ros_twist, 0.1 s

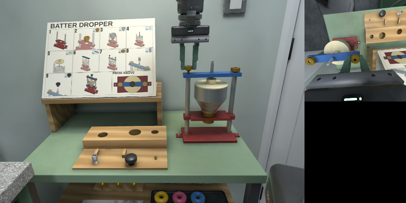R 398 -375 262, 0 0 -100, 94 35 0, 26. Camera 246 261 392, 38 -85 -36, -92 -40 -4

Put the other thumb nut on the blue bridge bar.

twist: {linear: {x: -0.003, y: 0.008, z: -0.031}, angular: {x: 0.00, y: 0.00, z: 0.00}}
gripper: {position: 0.017}
